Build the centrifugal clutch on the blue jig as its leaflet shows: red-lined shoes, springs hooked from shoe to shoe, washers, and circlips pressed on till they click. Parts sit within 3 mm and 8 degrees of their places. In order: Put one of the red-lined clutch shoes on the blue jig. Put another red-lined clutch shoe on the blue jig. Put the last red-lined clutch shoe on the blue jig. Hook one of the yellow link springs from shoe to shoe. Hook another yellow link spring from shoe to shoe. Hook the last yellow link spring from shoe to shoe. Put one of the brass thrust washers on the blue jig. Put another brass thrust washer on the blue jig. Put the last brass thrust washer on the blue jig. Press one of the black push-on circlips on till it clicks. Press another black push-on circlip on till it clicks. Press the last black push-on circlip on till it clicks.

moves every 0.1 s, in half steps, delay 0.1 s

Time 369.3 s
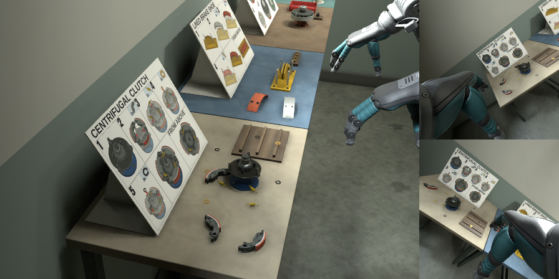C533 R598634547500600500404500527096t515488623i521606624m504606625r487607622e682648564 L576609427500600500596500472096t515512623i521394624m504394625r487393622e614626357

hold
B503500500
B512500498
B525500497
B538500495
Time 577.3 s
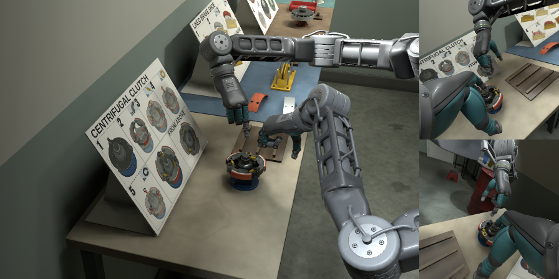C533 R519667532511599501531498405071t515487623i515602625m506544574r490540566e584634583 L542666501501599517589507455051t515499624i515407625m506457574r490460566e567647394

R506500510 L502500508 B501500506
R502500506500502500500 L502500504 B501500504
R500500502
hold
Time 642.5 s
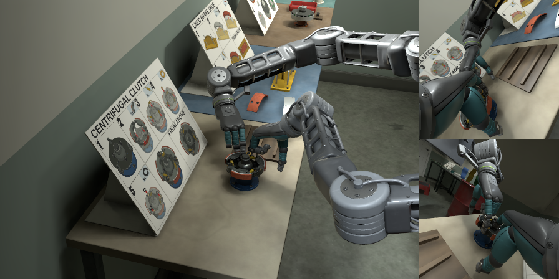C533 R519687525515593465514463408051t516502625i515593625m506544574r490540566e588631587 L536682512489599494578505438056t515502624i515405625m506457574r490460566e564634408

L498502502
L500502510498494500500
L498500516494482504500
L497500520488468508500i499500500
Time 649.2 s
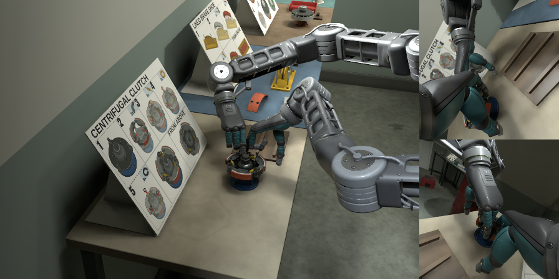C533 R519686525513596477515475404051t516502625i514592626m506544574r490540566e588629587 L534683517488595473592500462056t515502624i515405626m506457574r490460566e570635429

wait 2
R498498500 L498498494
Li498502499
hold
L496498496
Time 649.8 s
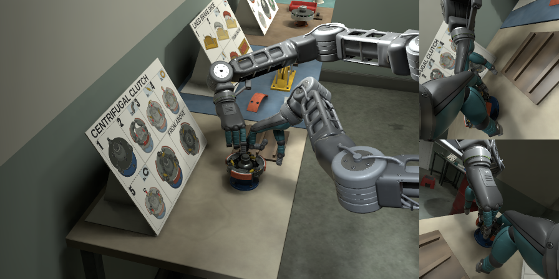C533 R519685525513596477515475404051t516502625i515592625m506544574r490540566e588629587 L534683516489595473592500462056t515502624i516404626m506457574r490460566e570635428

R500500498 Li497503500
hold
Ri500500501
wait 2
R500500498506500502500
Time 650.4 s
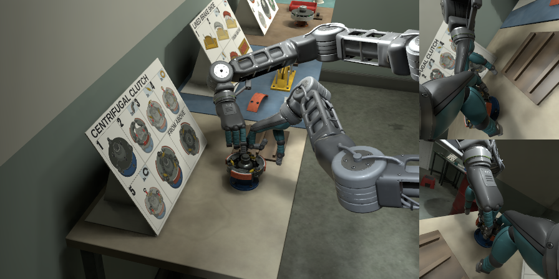C533 R519685525513596477515475404051t516502625i515592626m506544574r490540566e588629587 L534683516489595472592500462056t515502624i516405625m506457574r490460566e570634428

R498500498512500506500
R496498498516500506500i500500499 Li496502500
R496496500516500506500 Li496502501
R494496502
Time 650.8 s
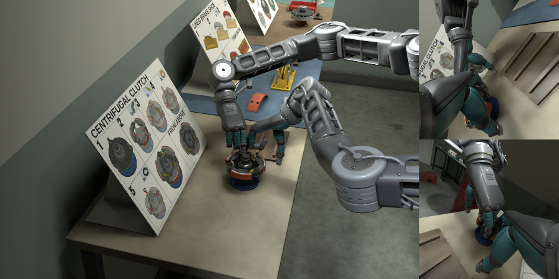C533 R519685526510598484516482403051t516502625i515593626m506544574r490540566e588628588 L534683516489595472592500462056t515502624i515405625m506457574r490460566e570634428

R494498502
R494498502i499498500
R496496500i499497501
R498494500i499496501
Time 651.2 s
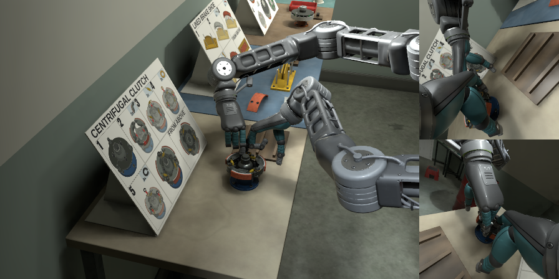C533 R518685526509599488516486402052t516502625i515595625m506544574r490540566e588627588 L534683516488595473592500462056t515502624i515405626m506457574r490460566e570634428

Ri499495501 Li497503499
hold
Ri500495501
Ri500495501
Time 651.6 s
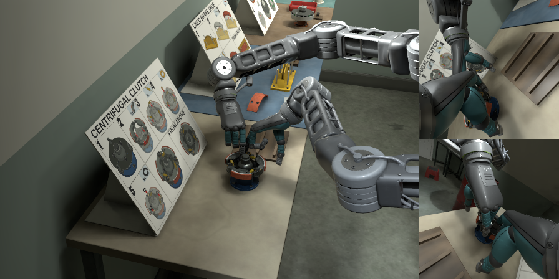C533 R518684526509599488516486402052t516502625i515594625m506544574r490540566e588627588 L534683516488595473592500462056t515502624i515405625m506457574r490460566e570634428

Ri500494501
Ri500494500
R498498500
hold
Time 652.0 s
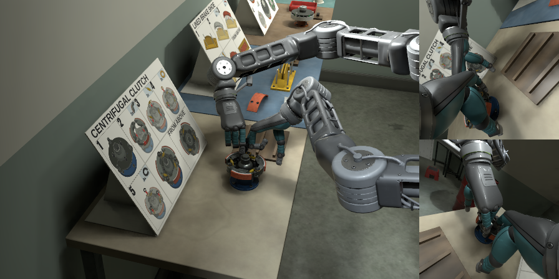C533 R518684526508599488516486402052t516502625i515593626m506544574r490540566e588627588 L534683516489595473592500462056t515502624i515405625m506457574r490460566e570634428

hold
Ri500495501
R496496500 L496498494
R496494502
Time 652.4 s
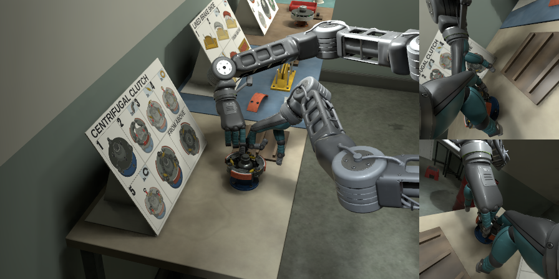C533 R518684526508599488516486402051t516502625i515593625m506544574r490540566e588627588 L534683516489595473592500462056t515502624i515405625m506457574r490460566e570634428

R498494502i500494500 L496496494i497503501
hold
R498496500
L496498492i496504500
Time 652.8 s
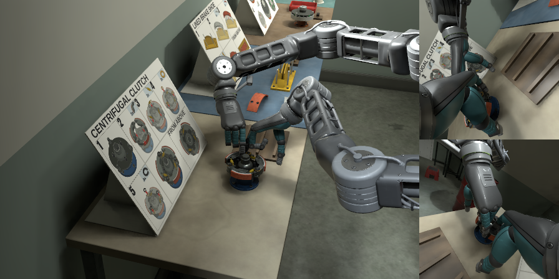C533 R518684526508599488516486402051t516502625i515592625m506544574r490540566e588627588 L534683516489595473592500461056t515502624i515404626m506457574r490460566e570634428

R500496498
R502498498500500500500 L494498492
R502498498i500495501
R502500496 L494498492
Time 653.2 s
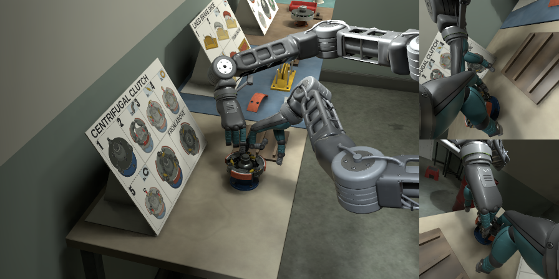C533 R518683526508599488516487402051t516502625i515592625m506544574r490540566e588626588 L534682516489596473592500461056t515502624i516404626m506457574r490460566e570634428

R504500496
L496498492
hold
Ri501497500 Li496504499
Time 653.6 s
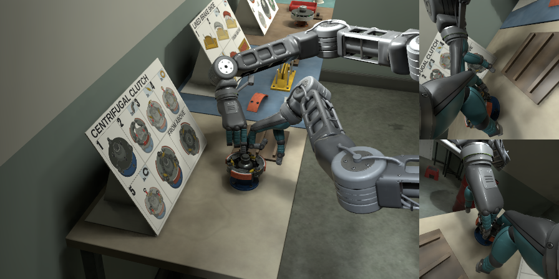C533 R519683525508599488516487402050t516502625i514591626m506544574r490540566e588626588 L534682516489596473592500461056t515502624i516404626m506457574r490460566e570634428

Li495505499
Ri501498500
hold
hold
Rt499497500i500501501
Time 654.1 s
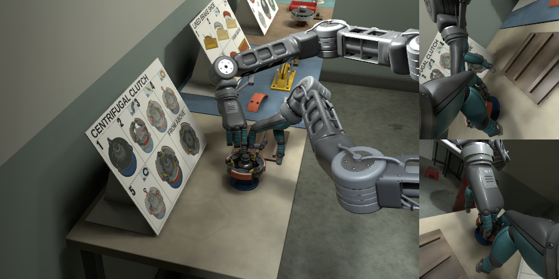C533 R519683525508599488516487402051t516502625i515591625m506544574r490540566e588626588 L534682516489596473592500461056t515502624i516404625m506457574r490460566e570634428

R500500496i500502501
Ri501502500 Li495505501
hold
R500502496i500501499 L496498490498496502500
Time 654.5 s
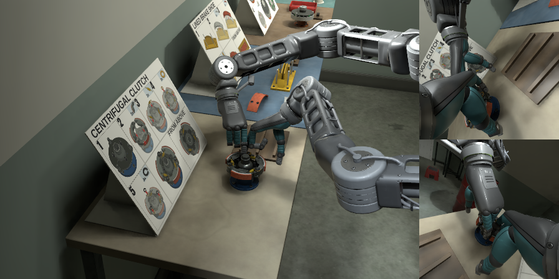C533 R519683525509599488516487402055t515499625i515593626m506544574r490540566e588626588 L534682516489596473592500461056t515502624i515404625m506457574r490460566e570634428

Ri499501500
hold
hold
Li495506500
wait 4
R498500494
hold
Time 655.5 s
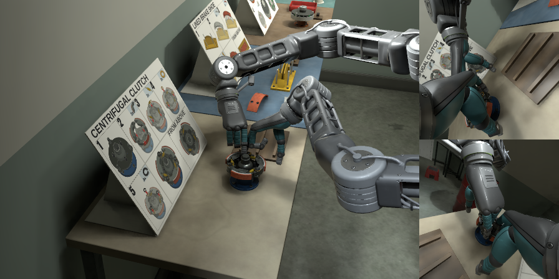C533 R519683525509599488516487402055t515499625i515594626m506544574r490540566e588626588 L534682516488595472592500461056t515502624i515405626m506457574r490460566e570634428

hold
Ri500501499 L496500490
Ri500502499
hold
R500506496496500500500
R500512496492500498500 Li495506499
R500514498492500498500
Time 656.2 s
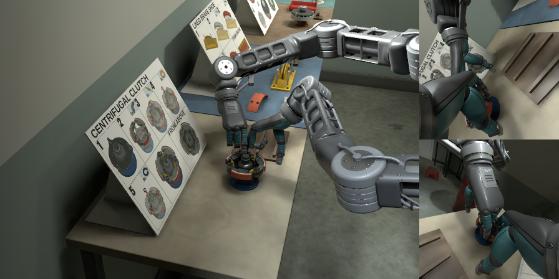C533 R519684525508599487516486402055t515499625i515594625m506544574r490540566e588627588 L534682516488595472592500461056t515502624i515405626m506457574r490460566e570634428

R498512496492500498500i500503500
R498508496 Li495506500
R500506496498500498500
R500504496
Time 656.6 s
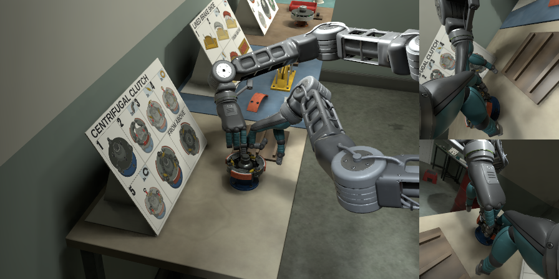C533 R519686525510598482516481403055t515499625i515594626m506544574r490540566e588628588 L534682516488595472592500461056t515502624i515404625m506457574r490460566e570634428

Li495506501
R498504498
hold
R498502498
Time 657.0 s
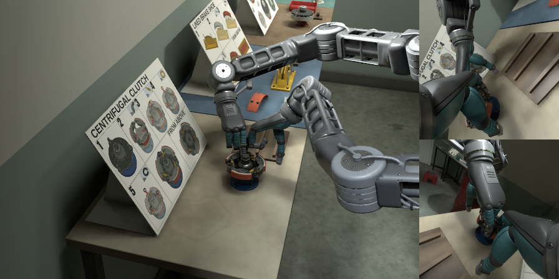C533 R519686526511598482516480403056t515499625i515596625m506544574r490540566e588628588 L534682516488595472592500461056t515502624i515405625m506457574r490460566e570634428

R500502498
hold
R500502498i500499500 Li496507500
hold
Ri500498500
Ri500497500
L496500490
Ri500497501
Ri500497501
Ri500496501
R498502498
R498502500i500496501
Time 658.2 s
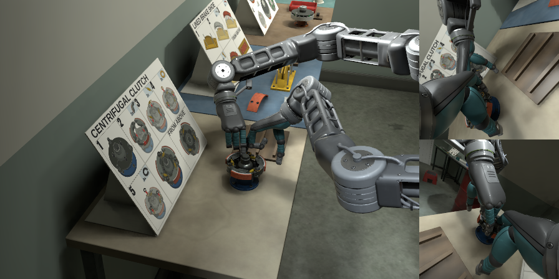C533 R519686526511598482516480403056t515499625i515597625m506544574r490540566e588628588 L534682516488595472592500461056t515502624i515405625m506457574r490460566e570634428

R498502502i500495501
hold
R498502502i500494501
R498502504i500493501
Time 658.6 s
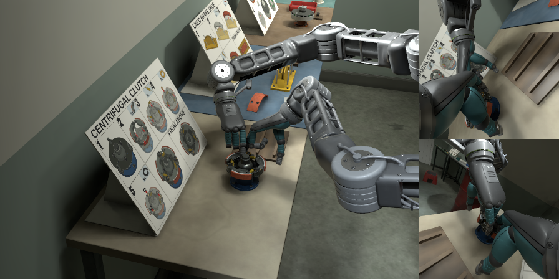C533 R519686526511598482516480403057t515499625i515597625m506544574r490540566e588629588 L534682516488595472592500461056t515502624i515405625m506457574r490460566e570634428

hold
Ri500492501
Ri500491501 Li495507501
hold
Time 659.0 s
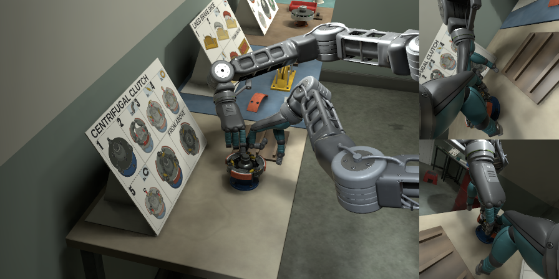C533 R519686527511598482516480403057t515499625i515598625m506544574r490540566e588629588 L534682516488595472592500461056t515502624i515405625m506457574r490460566e570634428

Ri500490502
Ri500490502
Ri500489502
Li495507500
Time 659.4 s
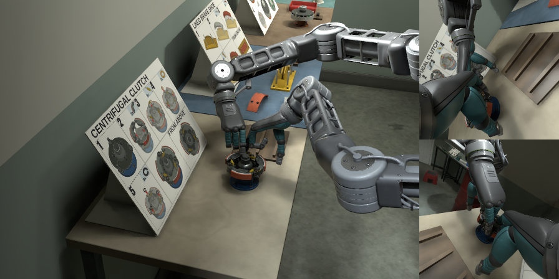C533 R519686527511598482516480403057t515499625i515597625m506544574r490540566e588629588 L534682516488595472592500461056t515502624i515405626m506457574r490460566e570634428

Ri500489502
Ri500488502
R498500502504502502500
R498498504510502504500i500488501 L496500492i495507500
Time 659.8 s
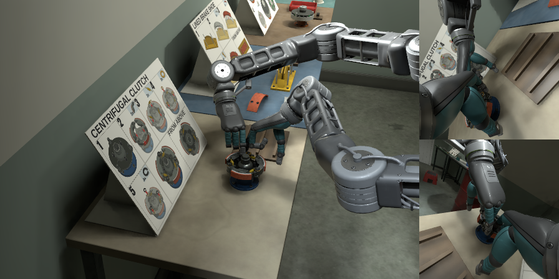C533 R519686527511598482516480403056t515499625i515597625m506544574r490540566e588629588 L534682516488595472592500461056t515502624i515405626m506457574r490460566e570634428

R496498504512500504500i500488501 L496500494
R496498504512500504500 L496500494
L496500494
Ri500487501
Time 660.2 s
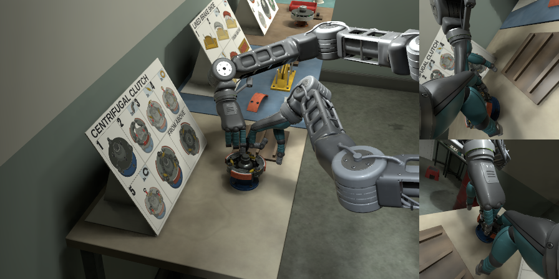C533 R518685527508599488517487402056t515499625i515596625m506544574r490540566e588627588 L534682516488595472592500461056t515502624i515405626m506457574r490460566e570634428

hold
Ri500487501
Li496506499
hold
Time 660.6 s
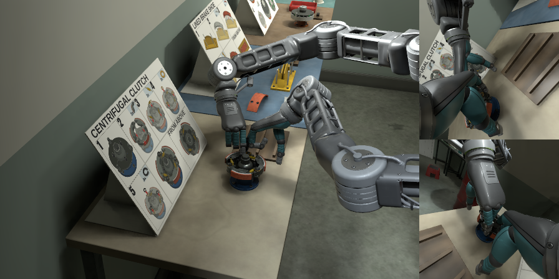C533 R518685527507599489517488402056t515499625i515596625m506544574r490540566e588627588 L534682517488595472592500461056t515502624i515405626m506457574r490460566e570634429

hold
Li496507500
Ri499487502 Li496507501
hold
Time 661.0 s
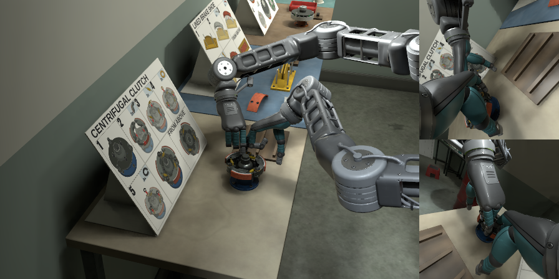C533 R518685527508599489517488402056t515499625i515596625m506544574r490540566e588627588 L534682516488595472592500461056t515502624i515405624m506457574r490460566e570634429

Ri499486502
R496502504i500486501
R496500504
R498498504
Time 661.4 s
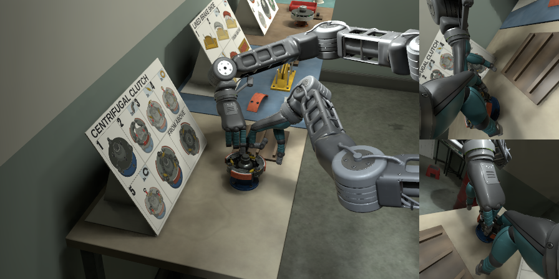C533 R518685527508599489517488402056t515499625i515595626m506544574r490540566e588627588 L534682516488595472592500461056t515502624i515405625m506457574r490460566e570634429

R498496504
R498494504 Li496507501
hold
R498494502 L496498492
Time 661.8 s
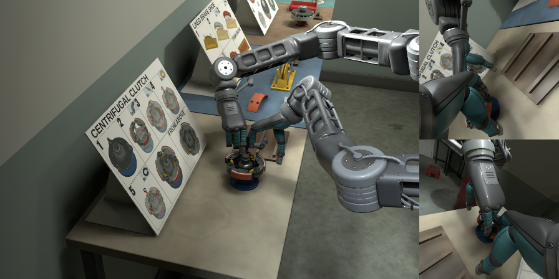C533 R519685526508599490517488402055t515499625i514594626m506544574r490540566e588627588 L534682516488595472592500461056t515502624i515405625m506457574r490460566e570634429

R498494500
R498496498i501489501
R500496498i501490501 L494500490
R500498498i501492501
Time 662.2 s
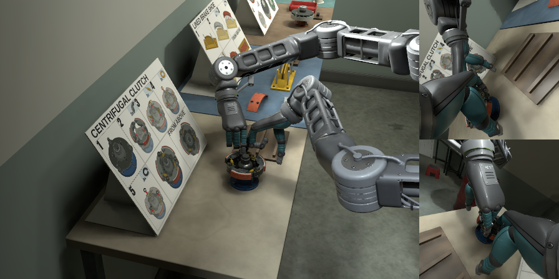C533 R519684526507599490516489402054t515499625i515591626m506544574r490540566e588627588 L534682516488595472592500461056t515502624i515405626m506457574r490460566e570634428

R500498498e500492502
R500500498500500500500i501494500
Ri501495500 L496500490i496506500
Ri501496500 L496500490
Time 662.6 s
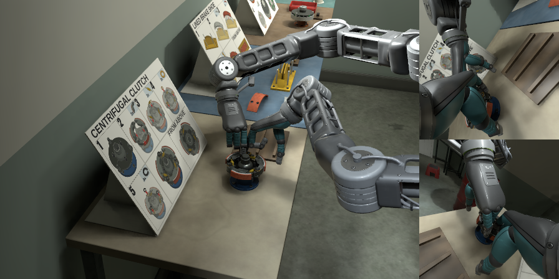C533 R519684525507599490516489402053t515499625i515591626m506544574r490540566e588626588 L534682516488595472592500461056t515502624i515405626m506457574r490460566e570634428

hold
Ri501497501
Li496506500
Ri500498500
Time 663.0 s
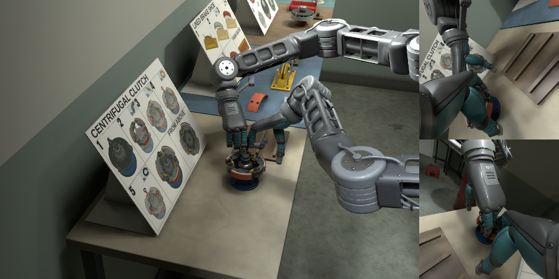C533 R519684526507599490516489402054t515499625i515592626m506544574r490540566e588626588 L534682516488595472592500461056t515502624i515405626m506457574r490460566e570634428

hold
Rt500497499i500501500
R500496498504500498500i500502501
R498494496510500494500t500498500i500502501
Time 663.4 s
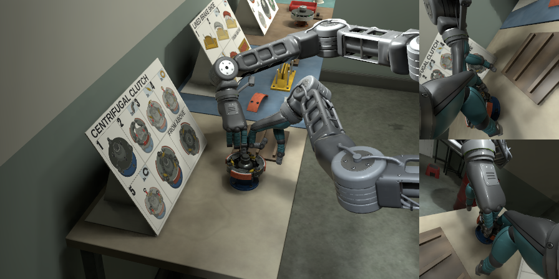C533 R519684526507599490516489402056t515497624i515594626m506544574r490540566e588626588 L534682516488595472592500461056t515502624i515405625m506457574r490460566e570634428

R498494492514500494500i501501500 Li496506500
R498496492512502494500
R500498496508500496500i500501499
R500500496
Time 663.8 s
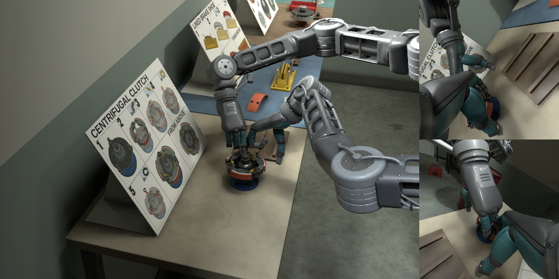C533 R519683526511599499515497401058t515496625i516595626m506544574r490540566e586625587 L534682516488595472592500461056t515502624i515405625m506457574r490460566e570634428

R500502496500500500500i499502500
R500506496
R500508496
hold
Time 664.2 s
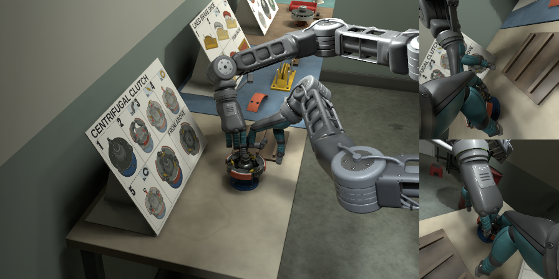C533 R519684526512599500515498401059t515496625i515597626m506544574r490540566e586625587 L534682516488595472592500461056t515502624i515405625m506457574r490460566e570634428

R500506494i500501499
hold
Ri500502499 Li495506500
Li495505500
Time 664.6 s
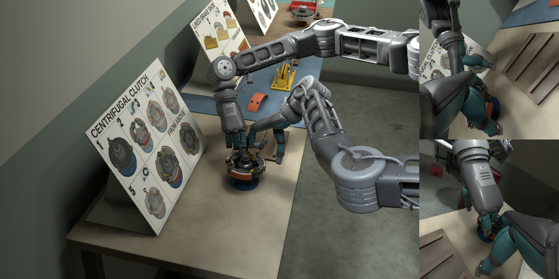C533 R519684526512599499515497401059t515496625i515596625m506544574r490540566e586625587 L534682516488595472592500461056t515502624i515405625m506457574r490460566e570634428

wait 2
R500504496i500503500
R500504498
R500504498
R500504498i500502499
R498504498
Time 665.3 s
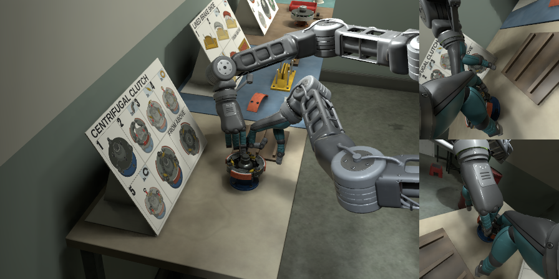C533 R519684526512599499515497401060t515496625i515598626m506544574r490540566e586625587 L534682516488595472592500461056t515502624i515405625m506457574r490460566e570634428

R498504500
hold
Ri499499500
R500502496i499498501
Ri499497501
hold
Ri500497501 Li496505501
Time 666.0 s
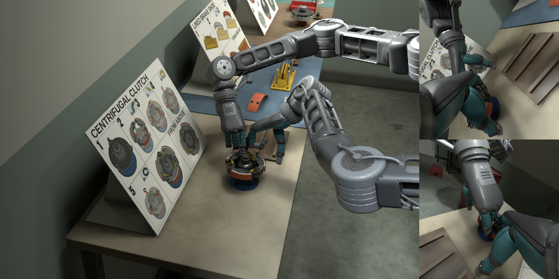C533 R519684527512599499516497401060t515496625i515599625m506544574r490540566e586625587 L534682516488595472592500461056t515502624i515405625m506457574r490460566e570634428

Ri500497501
Ri500496501
Rt500504500i500498501
Ri500499500
Ri500499500
Ri500495501m500500499r500500499 Li496505500
Rt500503501i500492502m500500497r500500497
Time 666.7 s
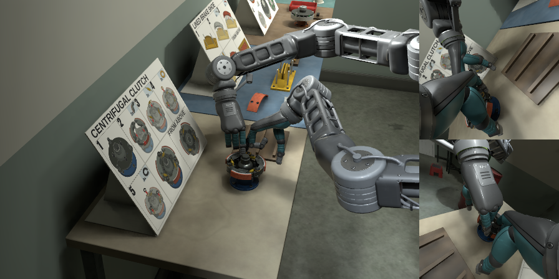C533 R519684527512599499516497401056t515500625i515599625m506544574r490540566e586625587 L534682516488595472592500461056t515502624i515405626m506457574r490460566e570634428

Li496505499
Rt500505500i500491501m500500497r500500497
Rm500500497r500500497
Rt500502500m500500497r500500497 Li495505500
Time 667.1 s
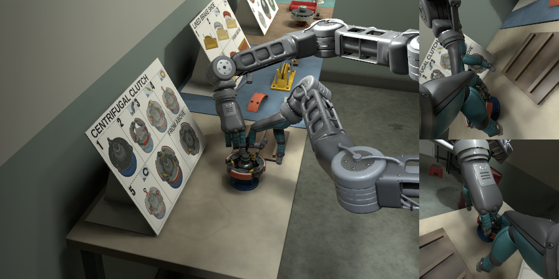C533 R519684526512599499516497401050t515504625i515596626m506544571r490540563e586625587 L534682516488595472592500461056t515502624i515404625m506457574r490460566e570634428

Rt500502500i500492501m500500497r500500497
Ri500491501m500500497r500501497
Rm500500497
hold
